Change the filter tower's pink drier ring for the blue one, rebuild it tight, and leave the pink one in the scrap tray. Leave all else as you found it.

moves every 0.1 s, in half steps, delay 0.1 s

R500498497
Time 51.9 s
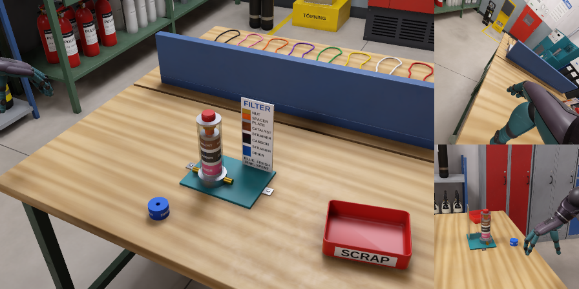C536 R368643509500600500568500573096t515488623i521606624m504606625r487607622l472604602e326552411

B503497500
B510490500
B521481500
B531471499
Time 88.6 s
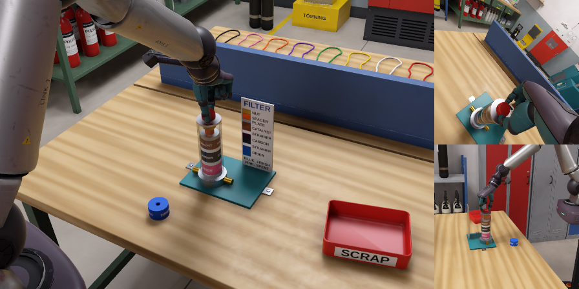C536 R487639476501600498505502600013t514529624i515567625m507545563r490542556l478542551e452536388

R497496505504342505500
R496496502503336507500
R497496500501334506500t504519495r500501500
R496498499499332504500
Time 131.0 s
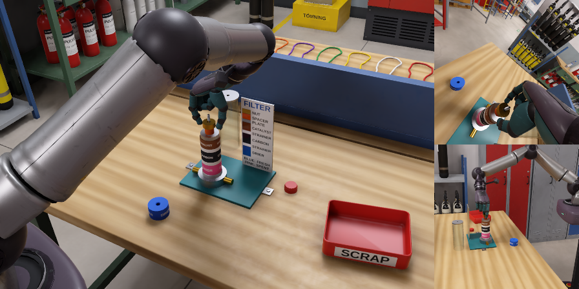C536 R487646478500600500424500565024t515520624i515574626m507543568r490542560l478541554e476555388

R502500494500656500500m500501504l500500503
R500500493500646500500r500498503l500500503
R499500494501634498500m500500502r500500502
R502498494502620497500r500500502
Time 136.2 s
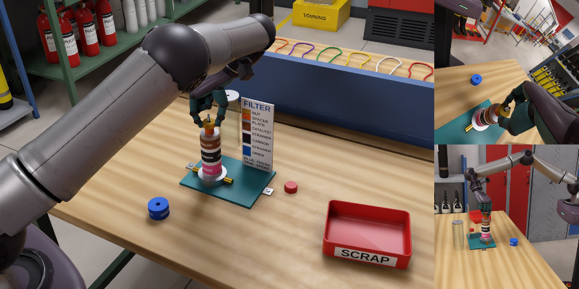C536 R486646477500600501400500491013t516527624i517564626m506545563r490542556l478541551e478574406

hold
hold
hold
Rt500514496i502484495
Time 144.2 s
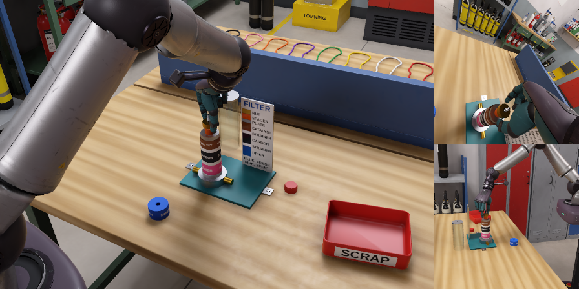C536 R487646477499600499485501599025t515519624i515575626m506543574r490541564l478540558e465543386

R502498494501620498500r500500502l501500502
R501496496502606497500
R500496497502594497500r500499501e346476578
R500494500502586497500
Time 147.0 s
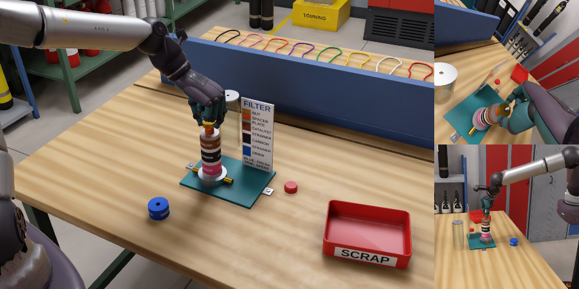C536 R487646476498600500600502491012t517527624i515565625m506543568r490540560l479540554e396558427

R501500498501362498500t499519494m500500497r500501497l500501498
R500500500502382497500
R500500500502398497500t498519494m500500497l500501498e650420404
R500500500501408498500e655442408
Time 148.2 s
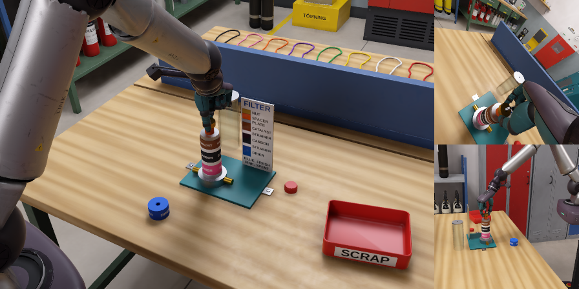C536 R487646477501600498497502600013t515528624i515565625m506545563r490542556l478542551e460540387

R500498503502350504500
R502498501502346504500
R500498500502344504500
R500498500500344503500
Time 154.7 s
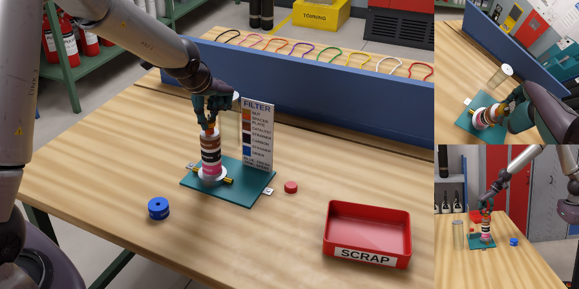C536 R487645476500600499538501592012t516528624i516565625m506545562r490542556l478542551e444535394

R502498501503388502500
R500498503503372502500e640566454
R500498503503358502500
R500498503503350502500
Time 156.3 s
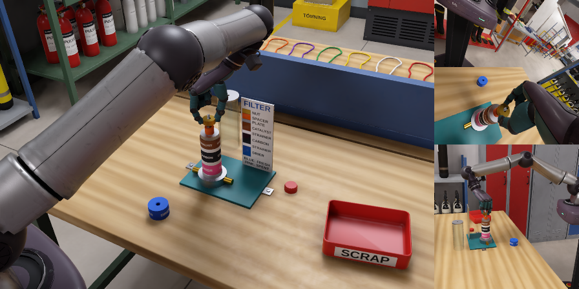C536 R486643477500600500401500483013t515527624i516564625m506545563r489542556l478542551e477573408

hold
hold
R498482499
R498464499
R494450501500502500500
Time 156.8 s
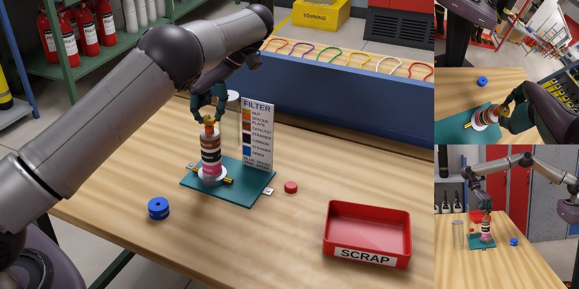C536 R487641477500600500401500483013t515527624i516564625m506545563r489542556l478542551e476573408

R488448506500510500500
R469462520500530500500
R448480532500554500500
R431502540500582500500
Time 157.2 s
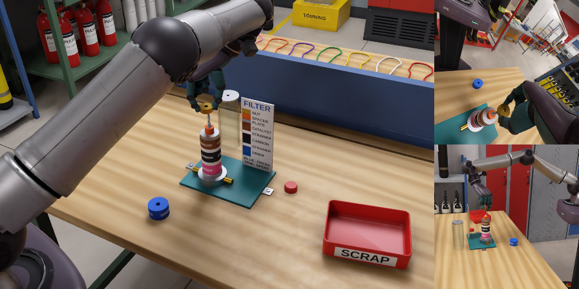C536 R483635479500600500400500495013t515527624i516564625m506545563r489542556l478542551e475568406

R421516543500602500500
R424534539500614500500t503521493r500501500e468414444
R428548533500620500500
R437562524502622501500
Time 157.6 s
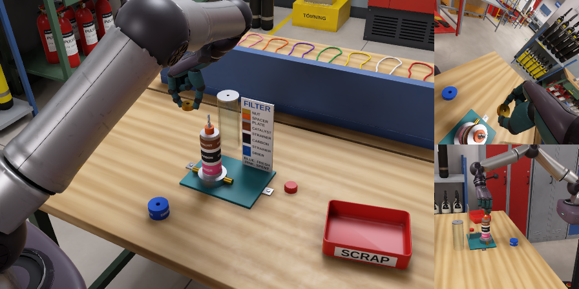C536 R472639486500600499413501549013t515528624i516564625m506545563r490543556l478542551e471556399

R444576517502624501500
R453592508502620501500
R456608503501610498500
R461622497501580498500
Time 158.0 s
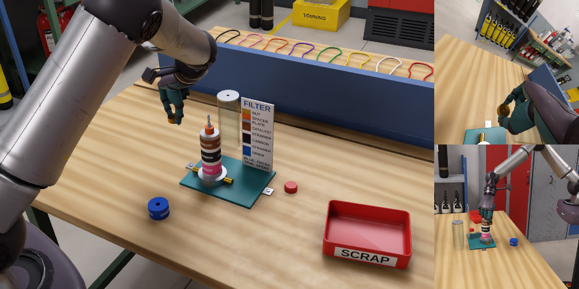C536 R464652489499600499458500591013t515528624i516564625m506545563r490543556l478542551e464548396

R466632493
R471636489
R476634488
R481616492
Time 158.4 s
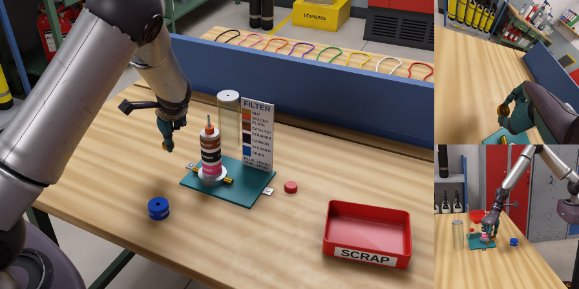C536 R459672488500600500477500597013t515528624i516564625m506545563r490543556l478542551e467556403

R489594495
R494568498
R496546499
R498526499
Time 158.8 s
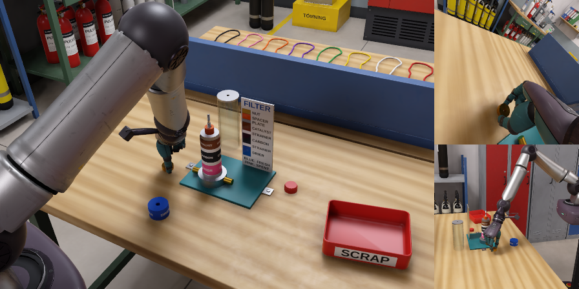C536 R458685487500600500478500597013t515528624i516564625m506545563r490543556l478542551e473565406

R498512499
hold
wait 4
R500500500
hold
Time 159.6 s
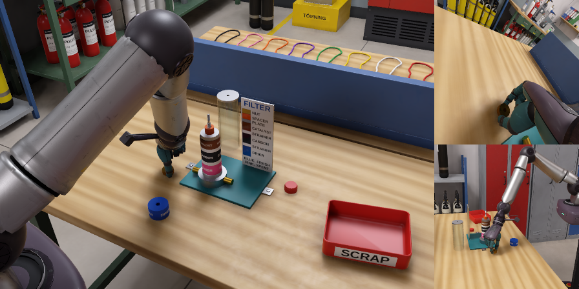C536 R458687487500600500477500597013t515528624i516564625m506545563r490543556l478542551e474567406

hold
Rt502511497i501490497
Rt500501500i500499500
R500498500t500498500i500502500
R500494500t500499500i500501500
R500474500t500498500i500502500
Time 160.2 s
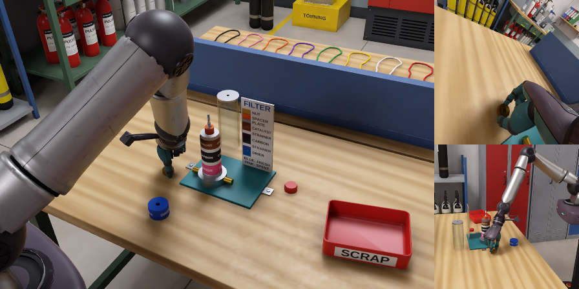C536 R458687487500600500477500597016t515525625i516566625m506545563r490543556l478542551e474567406

R498450499500502500500t500496500i500504500m500500501
R500418497499508504500t500484500i500517500m500499505r500500503l500500503
R503394495498514510500t500486500i500515500m500500506r500499504l500499504
R511374491497520518500m500500506r500498507l501498506
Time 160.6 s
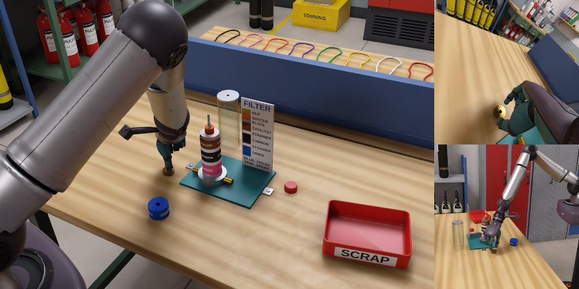C536 R458679487499600500479500598030t515516625i516577626m506545566r490543558l478542553e470558403

R519362487497526522500m500500505e440406446
R529360479496530527500m500499505r500500503l500500502
R539360476498534528500i499501500r500500502l500500502
R554366472498536530500r500500502
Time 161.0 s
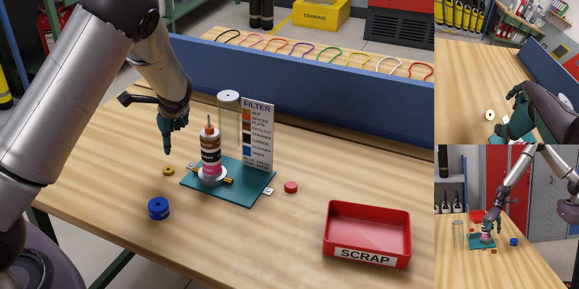C536 R461658485487599499493500600039t515510625i516583625m506544573r490541564l478540557e461545394

R567372467500538532500l501499502
R586386460502538533500m500500501r500499501
R600404458504538532500
R615436458505536531500
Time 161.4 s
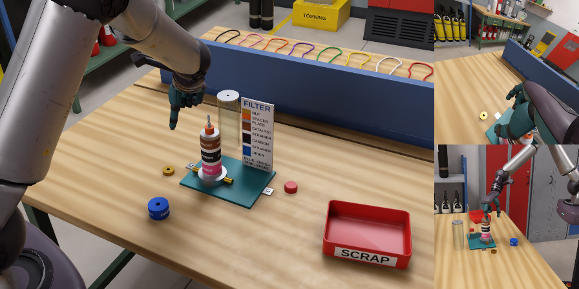C536 R471639480471596504514500599039t515510625i515584625m506544574r490541566l479539560e457537384

R621470460505534528500
R612514469506530523500
R594552478507526522500
R557578488506520516500
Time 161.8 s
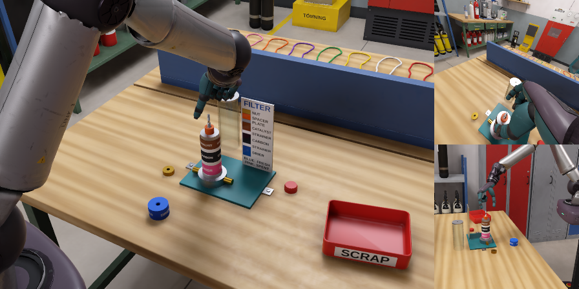C536 R488634474459590513531500595039t515510625i515584625m506544574r490540566l479539560e464541379

R523590502505516513500
R491590509
R474584513502506504500
R468570514e530534513
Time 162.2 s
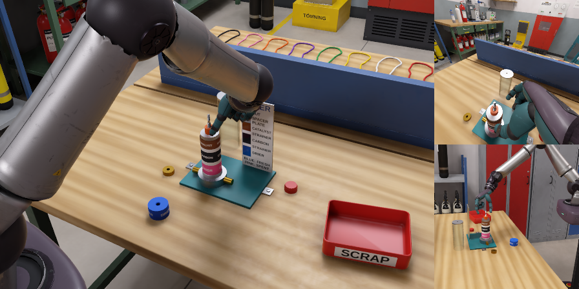C536 R492647474454587519539500592039t515510625i515584625m506544574r490540566l479539560e474549380

R469554513
R476536510
R485522504
hold
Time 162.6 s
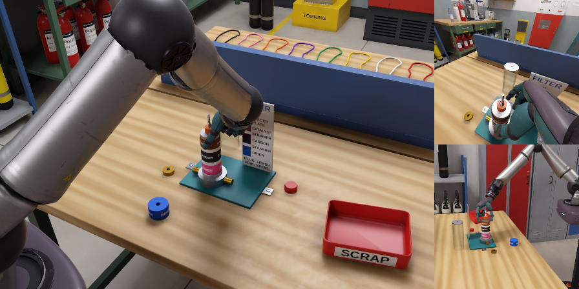C536 R488656476454586520539500592039t515510625i515584625m506544574r490540566l479539560e477552381

hold
R497502500
Rt499505500i500494500
Rt499511500i500488500
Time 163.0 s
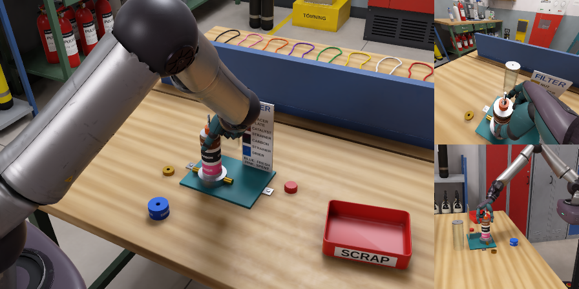C536 R488657476454586520540500592039t515510625i515583625m506544574r490540566l479539560e477553381

Rt500511500i500488500
Rt500510500
Rt501500499i501497499
Rt500504499i501493499m500500498r500500498l500500498
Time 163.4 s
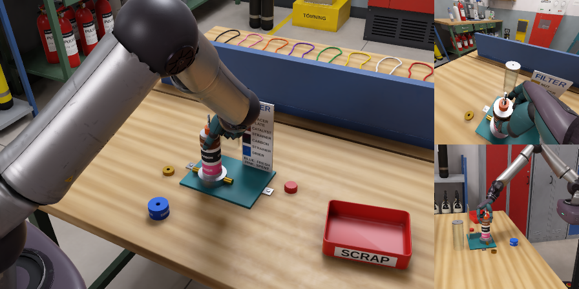C536 R488657476454586520539500592027t515517625i515575626m506544574r490540566l479539560e477553381

Rt500506499i501491499m500500497r500500497l501500497
Rt501508499i501491499m500500497r500500497
Rt501508499i501491498m500500497r500500497l501501497
Rm500500497r500500497
Rm500500497l500500498
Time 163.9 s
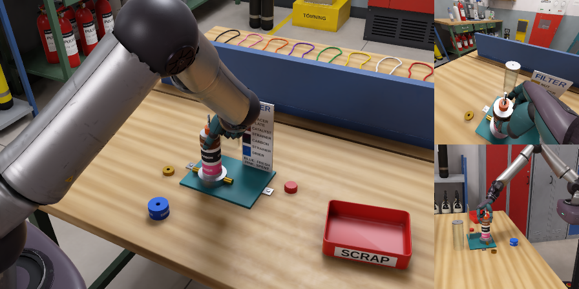C536 R488657476454586520540500592027t515517624i515574625m507544570r490540562l479540556e477553381

Rt500508499i501491499m500500497r500501497l500500498
hold
Rm500500497r500501498l500501498
hold
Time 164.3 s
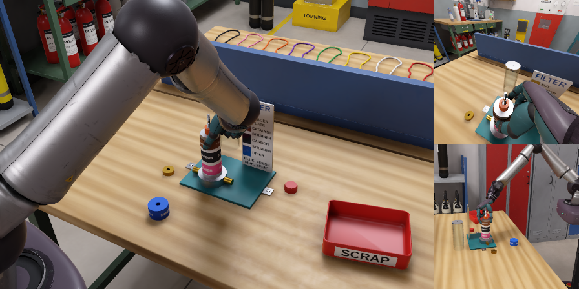C536 R488657476454586520540500592027t515517624i515574626m507544566r490541558l478540553e477553381

R497498500m500500497r500501498
hold
Rm500501499r500501499l500501499
hold
R497498500
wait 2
R497480500
R497460500
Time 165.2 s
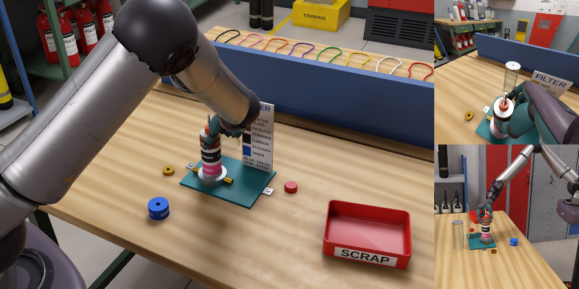C536 R488656476454586520540500592027t514517624i515574626m507545564r490542557l478541552e477552381

R497430500
R498410499
R497396498
R498394499
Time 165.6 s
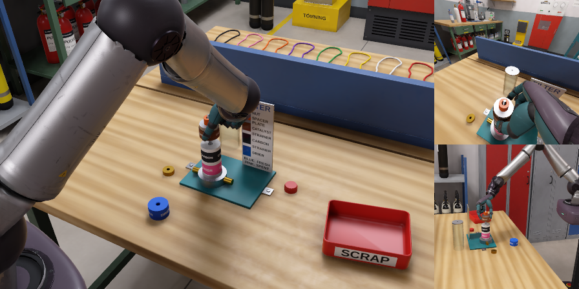C536 R488646476454586520540500592027t514517624i515574626m507545564r490542557l478541552e470545380

R507412493
R523438482
R547468464
R573496448
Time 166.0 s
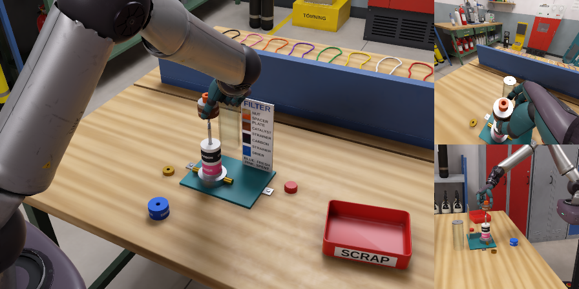C536 R489633475454587520540500592027t514517624i515574626m507545564r490542557l478541552e464540378

R586532440
R590564441
R585594445
R580608448
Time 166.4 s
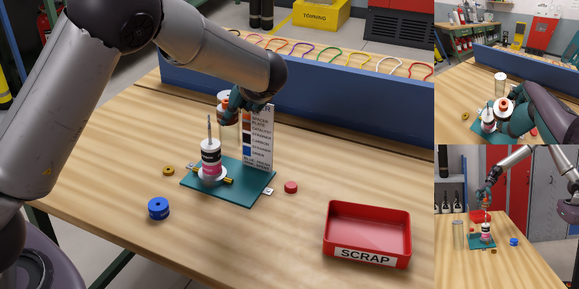C536 R502638466454586520539500592027t514517624i515574626m507545564r490542557l478541552e472546375

R574616449
R573618448
R571618447e569588492
R571618447
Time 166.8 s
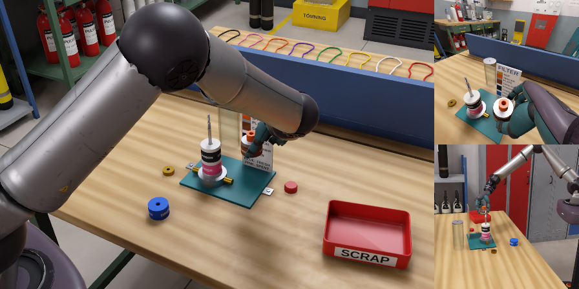C536 R514656458454586520539500592027t514517624i515574626m507545564r490542557l478541552e484558373

R569618446
R563614449
R550602459
R533588470
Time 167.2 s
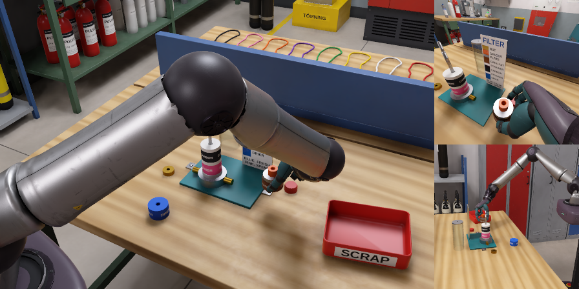C536 R525674450454586520539500592027t514517624i515574626m507545564r490542557l478541552e493573371

R516566484t502508499
R506546492498498499500
R501526498
hold
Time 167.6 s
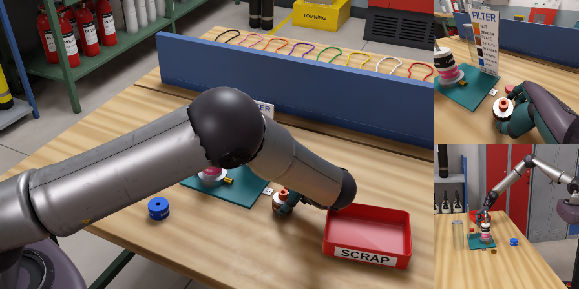C536 R529685447454586519539500592027t516517624i515573626m507545564r490542557l478541552e496580371

R497502500501500498500
hold
R497498500
hold
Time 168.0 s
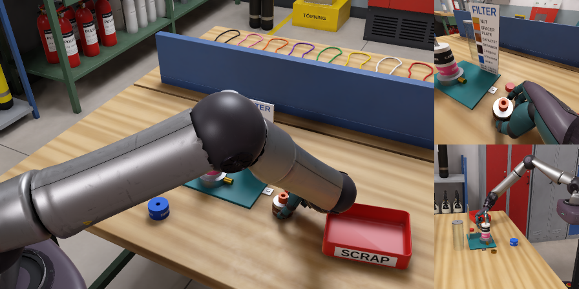C536 R529686447454587519539500592027t516517624i515573626m507545564r490542557l478541552e496581370

Rt500506499i501493499
Rt500502500i500498500
R498496499t500499500i500501500
Rt500497500i500503500
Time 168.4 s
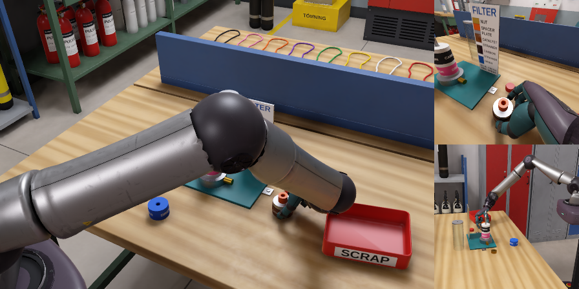C536 R529686447454587520539500592029t516516624i515574626m507545564r490542557l478541552e496581370

R500492500t500495500i500505500
R508478496t500492500i500509500m500499505r500498503l500500502
R515462493t500496500i500507500m500500506r500498506l500500503
R515452493m500500506r500499506l500499503
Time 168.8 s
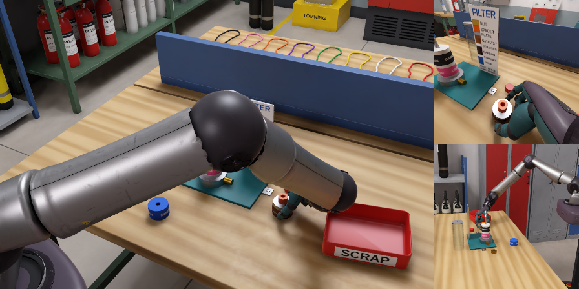C536 R530683446454587520539500592039t515509624i515583626m507544568r490540560l478541553e496579370

R506448499m500499505r500499504l501497504
R478446514m500499504r500500502l501498504
R451442529r500500502
R422436545m500500502r500500502
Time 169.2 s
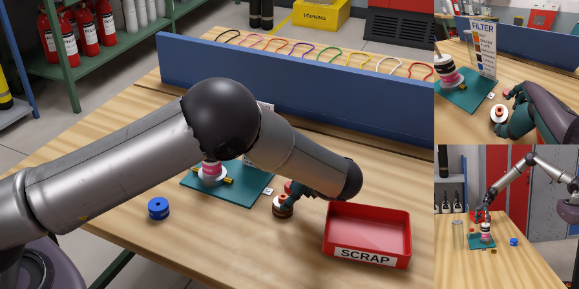C536 R528675448454587520539500592039t516510624i515583626m507543573r490540564l479539558e493573370

R405432556l500500502
R396432562
R391432565
R394438572e448434532
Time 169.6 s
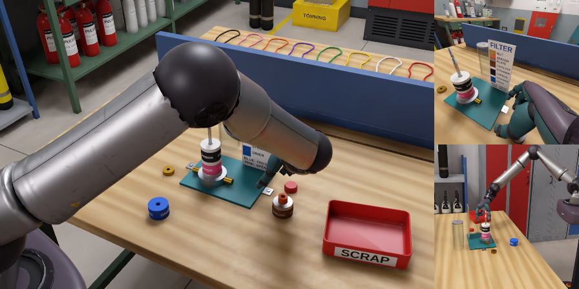C536 R514665457454587520539500592039t516510624i515583626m507543574r490540566l479539560e486562372

R396442579
R405450580500502500500
R413460576
R430476558
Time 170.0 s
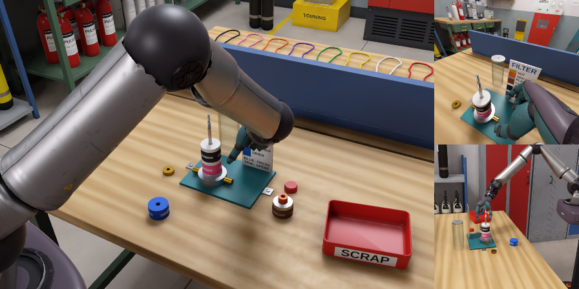C536 R499657469454587520539500592039t516510624i515583626m507543574r490540566l479539560e479554378

R446496543
R456522528
R462544520
R465552515
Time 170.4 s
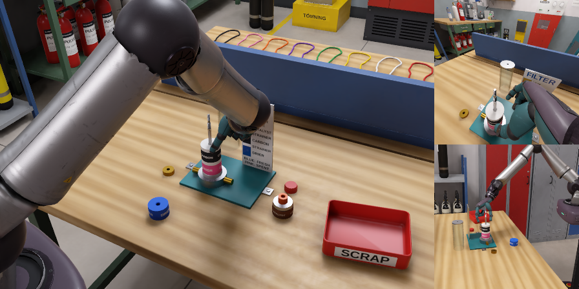C536 R491658475454587520540500592039t516510624i515583626m507543574r490540566l479539560e478554381

R471548514
R480534508
R487520505
R493510503500500500500
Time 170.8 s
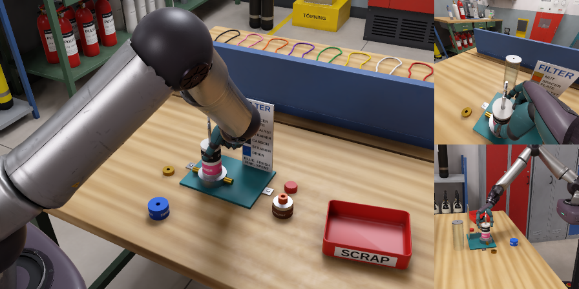C536 R488664476454587520540500592039t516510624i515583626m507543574r490540566l479539560e482558382

hold
hold
Rt499506500i500495500
Rt499512500i500489500
Ri500489500
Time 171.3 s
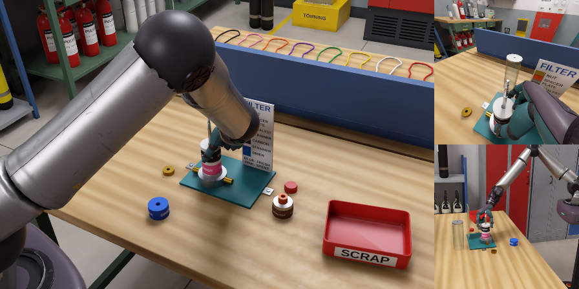C536 R488665476454587520540500592035t515513624i515581626m507543574r490540566l479539560e482559382

Rt500510500i500489500
R497500500t500500499i500497499
Rt501504499i501493498m500500498r500501499l500500498
Rt501506499i501491498m500500497r500500497l501500497
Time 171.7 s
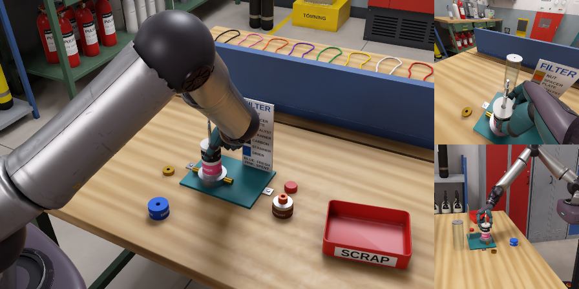C536 R488665476454587520540500592028t515517625i515575626m507543574r490540566l479539560e482559382

Rt501508499i501492499m500500497
Rt500509499i501492499m500500497r500500497l501501497
Rm500500497r500500497
Rm500500497r500500497l500500498
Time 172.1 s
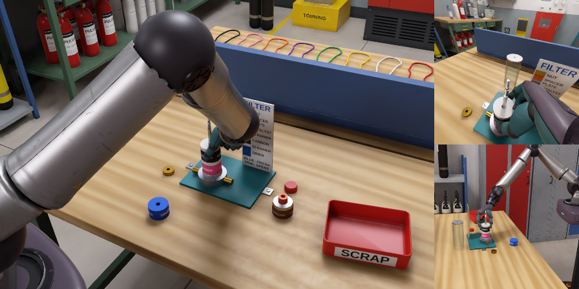C536 R488665476454587520540500592027t515517624i515574625m507544570r490540562l479540556e482559382

Rm500500497r500500497l500500498
hold
R497496500m500500497r500501498l500501498
R497480500
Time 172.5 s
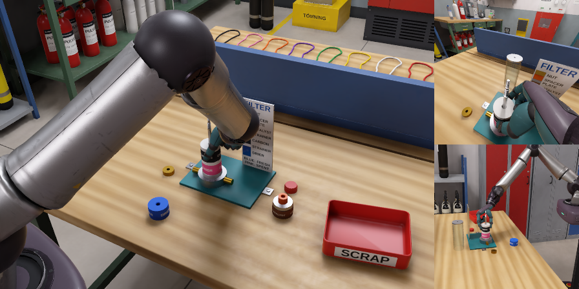C536 R488665476454587520540500592027t515517624i515574625m507544566r491540559l479540553e482559382

R497460500
R497432500m500501499r499501499l500501499
R497408500
R497390500
